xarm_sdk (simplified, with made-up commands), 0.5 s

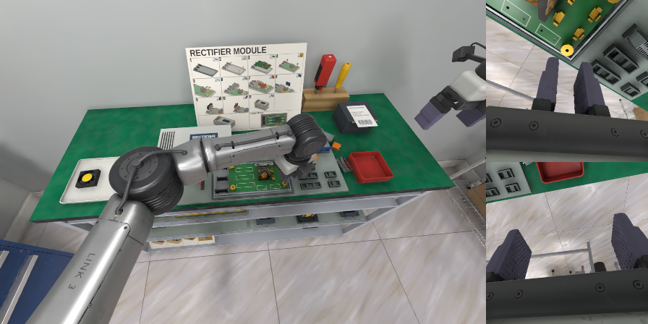R 506 -495 282, 0 0 -100, 0 -100 0, 94. L 495 -165 97, 0 0 -100, 43 -90 0, 21. Camera 230 -6 587, 55 -5 -84, -9 -100 0
right.set_servo_cartesian([506.0, -494.8, 281.8, 180.0, 0.0, 0.0])
right.set_gripper_position(850)
left.set_servo_cartesian([494.9, -164.9, 97.2, -179.9, -0.2, 25.7])
left.set_gripper_position(193)

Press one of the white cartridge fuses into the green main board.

right.set_servo_cartesian([578.7, -407.1, 281.9, 180.0, 0.0, 9.2])
left.set_servo_cartesian([515.0, -83.3, 96.9, -179.8, -0.2, 34.9])
